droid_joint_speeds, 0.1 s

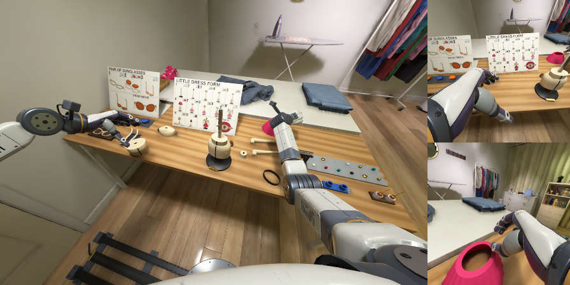R joints 42 17 3 55 -48 -53 96, 748 -547 113, 59 -33 -73, 5 -89 45, 26, tips 15 26 125, 23 67 125, 6 68 125, -10 40 66, -21 39 60. L joints 79 71 -78 104 103 -40 25, 574 238 251, -3 -59 -81, -98 18 -10, 96, tips 15 9 124, 21 -102 125, 4 -102 126, -13 -103 122, -27 -98 105. Torso joints 640. Base. Head -8 46. Camera 130 -11 613, 69 -10 -72, -14 -99 0

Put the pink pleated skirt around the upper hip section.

[0.44, -0.01, -0.22, -1.14, -0.60, 0.31, 0.86, 0.72, 0.000, 0.000, 0.000, 0.000, 0.000, 0.000, 0.000, 0.000, 0.000, 0.000, 0.000, 0.000, 0.000, 0.000, 0.000, 0.00, 0.00, 0.00, -0.01, 0.00, 0.00, -0.01, 0.01, 0.000, 0.000, 0.000, 0.000, 0.000, 0.000, 0.000, 0.000, 0.000, 0.000, 0.000, 0.000, 0.000, 0.000, 0.000, 0.000, 0.000, 0.000, 0.00, 0.00, 0.00]
